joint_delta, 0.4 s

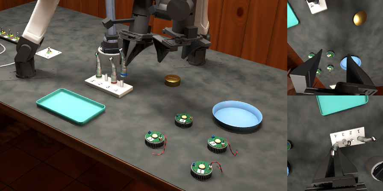R joints 73 27 80 81 103 -56, 228 -2 103, 18 -19 -97, -77 -64 -1, 17. L joints 30 16 78 83 90 43, 326 114 156, 5 -3 -100, -23 97 -4, 75. Camera 1350 -233 644, -84 22 -50, 23 97 4

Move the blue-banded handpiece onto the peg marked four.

R497500516487500496497
